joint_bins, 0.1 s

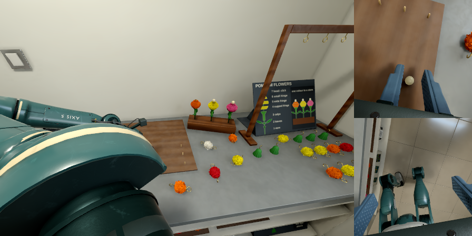R joints 143 35 -112 97 -47 97 -123, 388 -151 374, 0 0 -100, 0 -100 0, 110. L joints 66 136 -102 130 -57 31 -61, 213 452 71, 52 -27 -81, -45 -89 0, 28. Torso joints 349. Base. Head 55 32. Camera 81 73 498, 49 69 -54, 82 -58 0

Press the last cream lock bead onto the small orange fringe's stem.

128 128 128 128 128 128 128 255 128 128 128 128 128 128 128 64 128 128 128 128 128 128
